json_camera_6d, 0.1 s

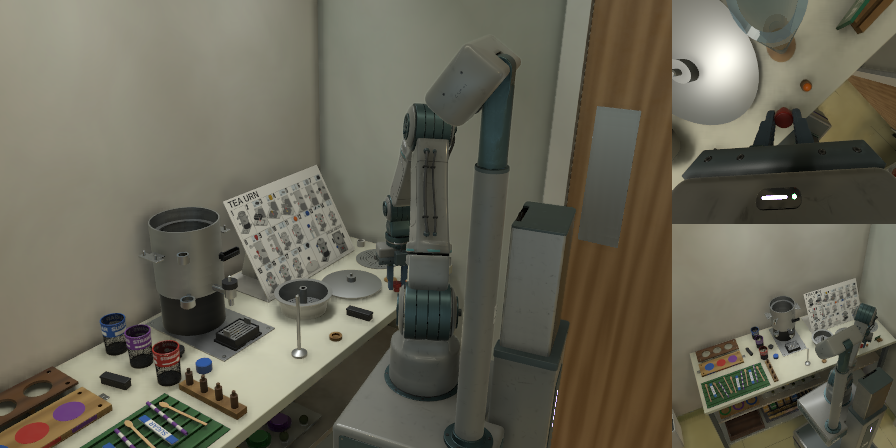R 166 164 1742, 1 93 38, 99 -7 14, 24. Base. Camera 842, -1 -93 -38
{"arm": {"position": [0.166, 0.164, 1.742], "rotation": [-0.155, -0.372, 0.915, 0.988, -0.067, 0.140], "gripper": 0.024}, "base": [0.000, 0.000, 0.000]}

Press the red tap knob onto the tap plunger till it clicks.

{"arm": {"position": [0.143, 0.150, 1.723], "rotation": [-0.190, -0.370, 0.910, 0.982, -0.080, 0.172], "gripper": 0.000}, "base": [0.000, 0.000, 0.000]}
